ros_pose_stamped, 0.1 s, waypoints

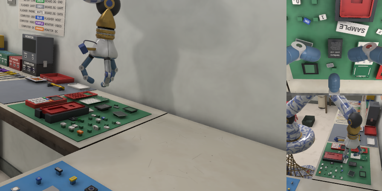R 524 -200 948, -1 1 -100, 55 84 0, 42, tips 0 -29 132, 25 14 132, -25 14 132. Base. Camera -83 -678 1122, 86 45 -24, 49 -86 13
pose: {position: {x: 0.5238, y: -0.1996, z: 0.9478}, orientation: {x: -0.286, y: -0.958, z: -0.002, w: 0.003}}
gripper: {position: 0.0424}
thumb: {thumb_x: 0.0000, thumb_y: -0.0295, thumb_z: 0.1325}
index: {index_x: 0.0252, index_y: 0.0144, index_z: 0.1324}
middle: {middle_x: -0.0253, middle_y: 0.0144, middle_z: 0.1324}
base: {forward: 0.0000, left: 0.0000, turn_left: 0.000}

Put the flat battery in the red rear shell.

pose: {position: {x: 0.5502, y: -0.1998, z: 0.9202}, orientation: {x: -0.298, y: -0.955, z: -0.003, w: 0.003}}
gripper: {position: 0.0429}
thumb: {thumb_x: 0.0000, thumb_y: -0.0309, thumb_z: 0.1328}
index: {index_x: 0.0256, index_y: 0.0146, index_z: 0.1325}
middle: {middle_x: -0.0256, middle_y: 0.0146, middle_z: 0.1326}
base: {forward: 0.0002, left: -0.0002, turn_left: 0.000}
